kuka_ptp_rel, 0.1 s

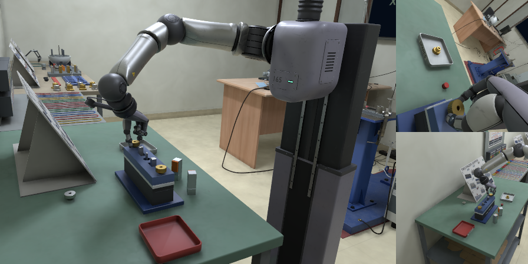R joints 101 35 47 73 117 95 6, 464 -248 108, 0 0 -100, -93 -37 0, 11, tips 13 23 104, 13 56 105, 5 38 53, -8 35 47. Torso joints 827. Base. Camera 886 547 436, -61 -73 -31, -78 63 5

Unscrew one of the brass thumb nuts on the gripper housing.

PTP_REL {A1 1.91, A2 0.56, A3 -1.44, A4 5.34, A5 -6.08, A6 -2.23, A7 -5.68}
GRIP(0.0)
